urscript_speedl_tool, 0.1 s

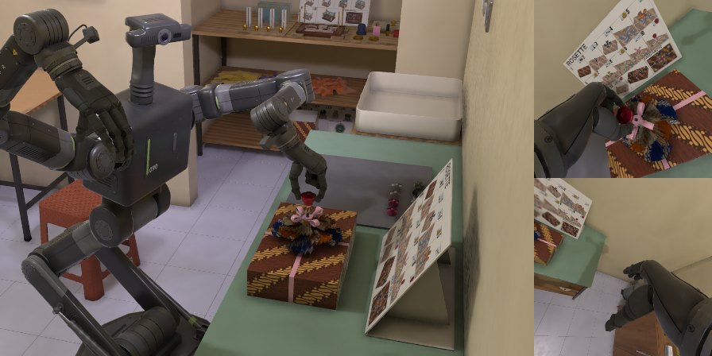R -291 495 1117, 0 100 0, 87 0 -49, 96, tips 15 -12 123, 21 106 124, 4 106 125, -13 107 122, -28 104 102. L 111 778 1447, 0 100 0, -97 0 24, 19, tips 15 -24 124, 15 -71 125, 6 -45 63, -10 -43 56, -22 -41 51. Base. Camera 977, 1 45 89, 100 -1 0

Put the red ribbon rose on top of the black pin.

speedl(in_tool([0.000, 0.000, 0.000, 0.00, 0.00, 0.00]), a=5) # right
rq_move(0) # right
set_thumb([0.000, 0.000, 0.000]) # right
set_index([0.000, 0.000, 0.000]) # right
set_middle([0.000, 0.000, 0.000]) # right
set_ring([0.000, 0.000, 0.000]) # right
set_little([0.000, 0.000, 0.000]) # right
speedl(in_tool([0.000, -0.003, 0.071, 0.00, 0.00, 0.00]), a=5) # left
rq_move(243) # left
set_thumb([-0.004, 0.014, 0.005]) # left
set_index([0.000, 0.000, 0.000]) # left
set_middle([0.000, 0.000, 0.000]) # left
set_ring([0.000, 0.000, 0.000]) # left
set_little([-0.004, 0.000, 0.011]) # left
set_base([0.000, 0.000, 0.00])
